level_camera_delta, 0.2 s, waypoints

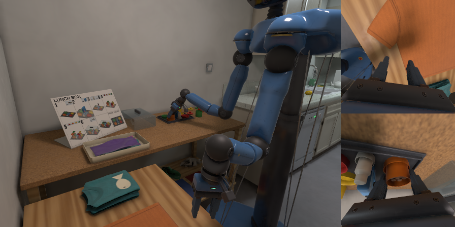R 14 466 1488, -45 85 28, -52 0 -85, 57. L 113 466 490, -12 99 -1, -99 -12 -10, 47. Base. Camera 516, 1 29 96, 100 -2 0

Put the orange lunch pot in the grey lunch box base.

R500501500500499500510 L499499500 B500500500
